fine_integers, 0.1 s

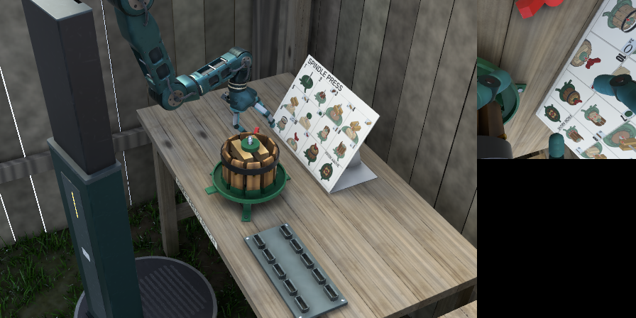R 475 -80 150, 43 -36 -83, 80 -27 54, 91, tips 0 -61 153, 45 26 153, -42 24 153. Base. Camera -620 -1279 1302, 50 60 -63, 77 -64 1
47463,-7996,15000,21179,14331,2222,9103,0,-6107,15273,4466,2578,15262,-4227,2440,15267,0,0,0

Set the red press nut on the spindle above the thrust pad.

48313,-5827,12981,17756,19365,2018,7202,0,-5156,15272,3467,1979,15262,-3176,1840,15267,-18,0,-2
